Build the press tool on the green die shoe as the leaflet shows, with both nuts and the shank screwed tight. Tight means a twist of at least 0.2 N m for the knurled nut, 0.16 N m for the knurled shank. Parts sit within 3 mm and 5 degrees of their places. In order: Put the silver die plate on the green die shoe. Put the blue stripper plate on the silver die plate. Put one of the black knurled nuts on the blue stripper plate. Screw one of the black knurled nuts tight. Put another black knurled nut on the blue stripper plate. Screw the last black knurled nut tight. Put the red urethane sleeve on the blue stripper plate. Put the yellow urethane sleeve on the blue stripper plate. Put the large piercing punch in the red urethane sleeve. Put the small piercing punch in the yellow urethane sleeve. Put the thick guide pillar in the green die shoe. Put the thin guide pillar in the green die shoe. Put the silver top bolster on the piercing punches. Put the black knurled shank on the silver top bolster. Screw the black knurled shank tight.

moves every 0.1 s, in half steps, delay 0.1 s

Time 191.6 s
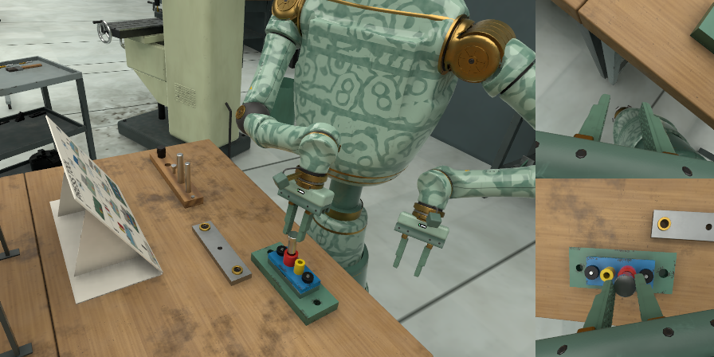C531 R530640421487597481423502564027e501601493 L598660420477588459413500550039e670578417

R500510500
R500508500
R500508500
R501510502
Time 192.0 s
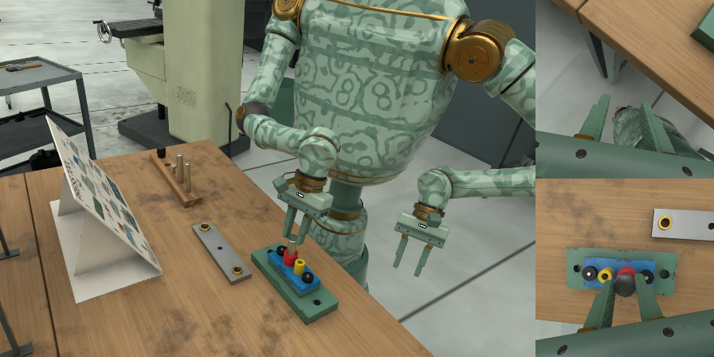C531 R530643422486597481423502564027e500601493 L598660420477588459413500550039e670578417

R500510500
R500508500
R500508500
R498510501
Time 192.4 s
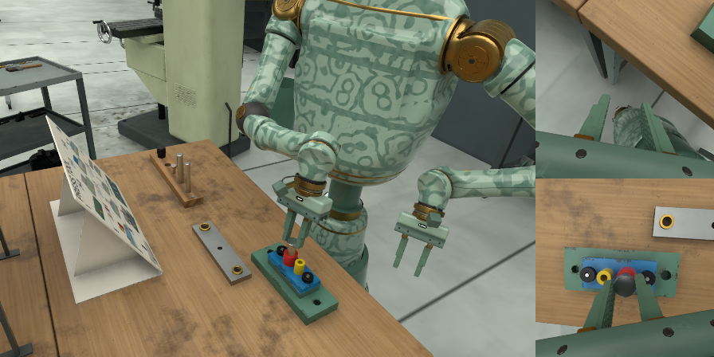C531 R530645421487597481423502564027e500601493 L598660420476588459413500550039e670578417

R498510501
R501510502
R501510502
R500508500
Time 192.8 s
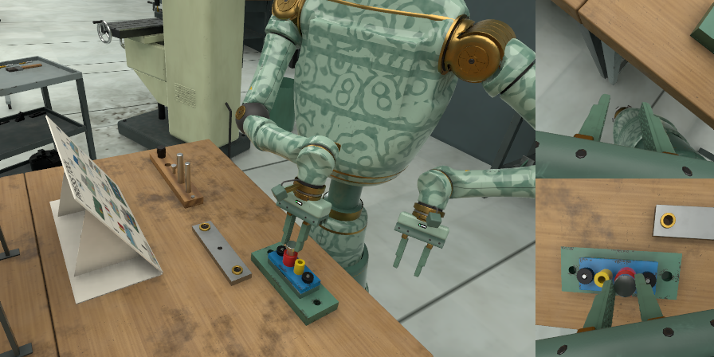C531 R530648422487597481423502564027e500601494 L598660420476588459413500550039e670578417

R498508501
R500508500
R500510500
R500510500
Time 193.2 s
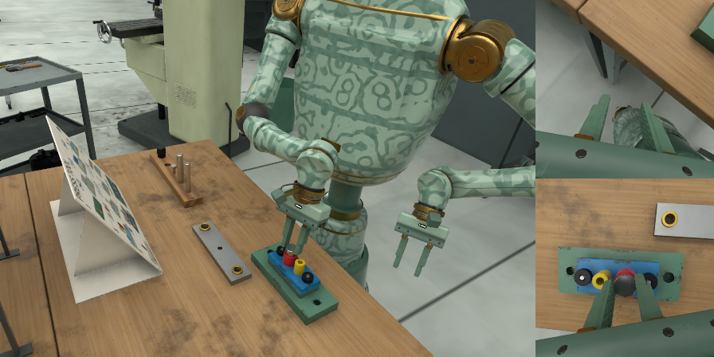C531 R530650422487597481423502564027e500602494 L598660420476588459413500550039e670578417

R498506501
R498502501
hold
hold
R500500500500500500513
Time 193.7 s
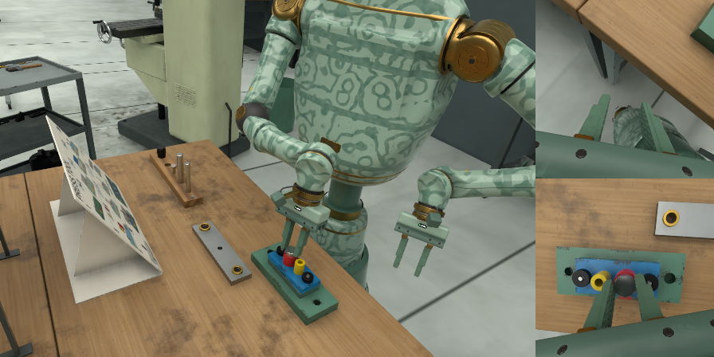C531 R530651422487597481423502564027e500602494 L598660420476588459413500550039e670578417

hold
hold
hold
R496490505
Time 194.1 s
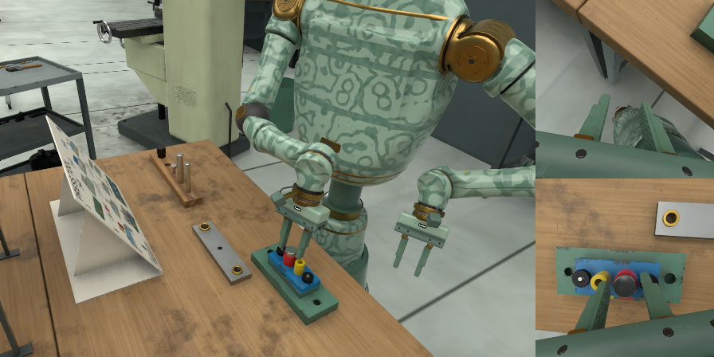C531 R530651421487597481423502564040e500602494 L598660420476588459413500550039e670578417

R490474510
R470468527500502500500
R440470551
R418476567
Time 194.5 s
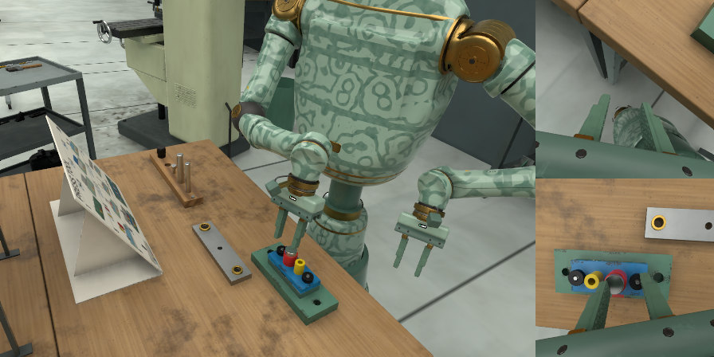C531 R525646426487597481424502565040e497602497 L599660420476588459413500550039e670578417

R405482574
R402488576500500503500e432494589
R399494576498498504500e435486597
R401498575498498504500e436476599
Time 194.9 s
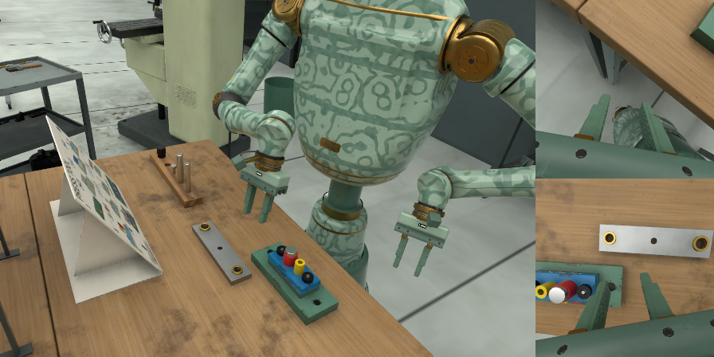C531 R505642442485597479423502564040e482602514 L598660420476588459413500550039e670578417

R401500575498498504500e441466600
R402504576498496504500e448460602
R403506578e454452603
R406506578498498501500
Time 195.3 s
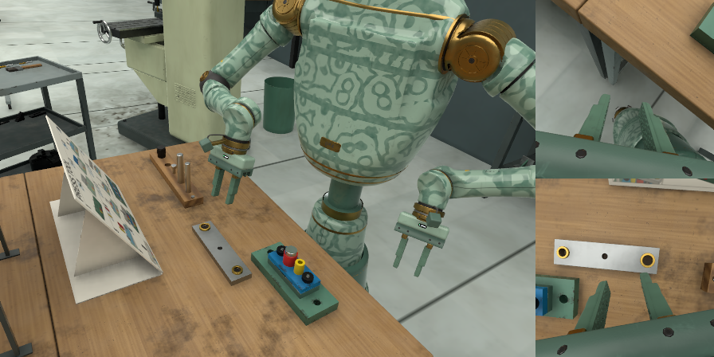C531 R483643458483596477422501562040e469595536 L598660420476588459413500550039e670578417

R405506577498498501500
R404506579
R406506581
R410504583501502502500
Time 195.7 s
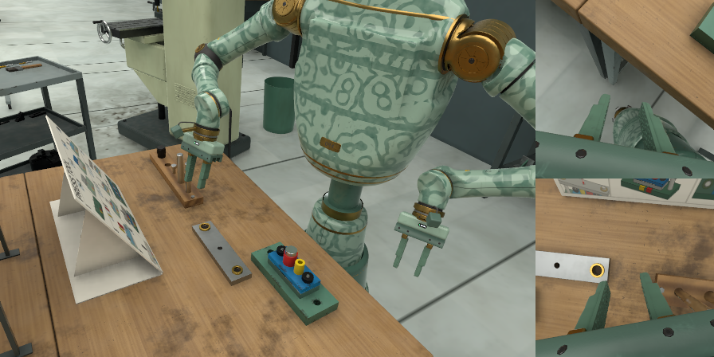C531 R462644475483595476421501561040e462581557 L598660420476588459413500550039e670578417

R411502585501504502500
R413502588502506499500
R416504591502506499500
R426504599502506499500
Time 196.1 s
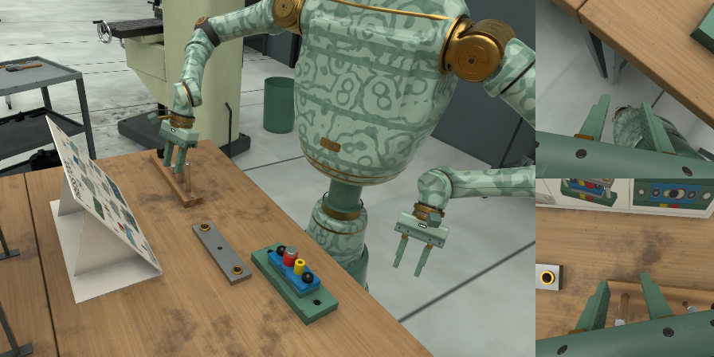C531 R442645494482596477423501564040e459564571 L598660420476588459413500550039e670578417

R441504605502506499500
R471506603502504499500
R509508590
R532508564502500499500
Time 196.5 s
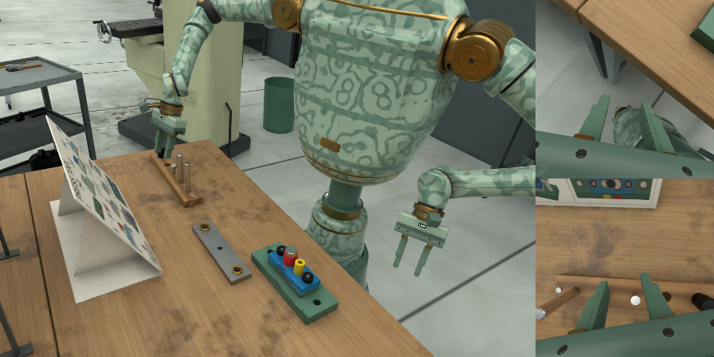C531 R433647516482596479425501566040e460548580 L598660421476588459413500550039e670578417

R536506536
R527504517501498502500
hold
hold
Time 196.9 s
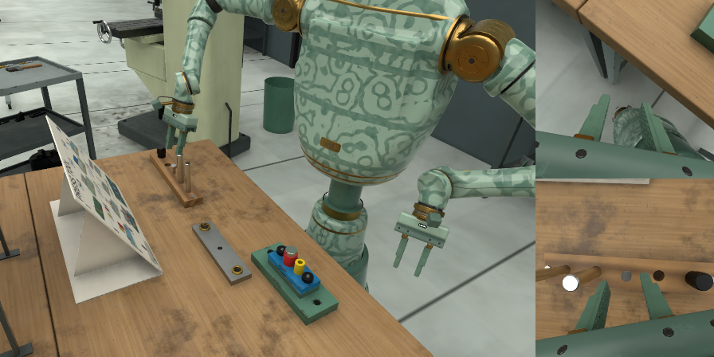C531 R439648524481596479424500565040e461540582 L598660420476588459413500550039e670578417

R500500500
hold
R499508498500500500493
R498526497
R495538496
